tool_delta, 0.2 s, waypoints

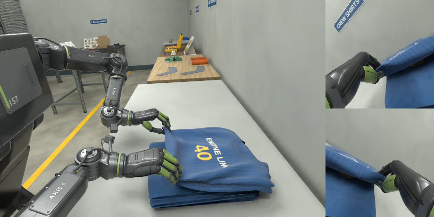R -3 383 406, 64 76 12, 76 -65 -1, 3, tips 12 43 122, 22 61 126, 3 61 127, -13 52 122, -27 53 109. L -21 388 635, 64 76 -1, -76 64 -12, 0, tips 19 -44 122, 20 -62 126, 3 -58 125, -12 -53 121, -27 -54 109. Base. Camera 503, -3 41 91, 100 8 0

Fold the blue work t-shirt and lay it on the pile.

R499475497500500498497t507526487i498479491m502486494r500499500l500500500 L499525497500501501499t501476487i500522491m501507496r500500500l499499500 B500499500
